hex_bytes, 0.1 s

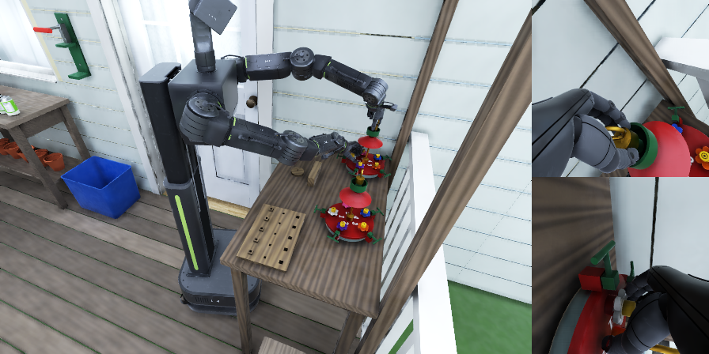R 413 725 1047, 69 70 -18, 30 -6 95, 45, tips 8 12 104, 14 71 105, 3 69 105, -10 70 102, -23 71 92. L 452 548 1030, 0 100 0, -56 0 -83, 22, tips 13 -22 105, 20 -56 105, 5 -56 105, -8 -34 55, -18 -33 50. Base. Camera 774, 0 62 78, 100 0 0

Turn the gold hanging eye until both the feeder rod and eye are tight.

8008008008008008006F78008008008008008008008008008008008008008008008057F680A7FC7FF7D8ED48007B57E78018257F28038207F48008008007FD8007F3800800800
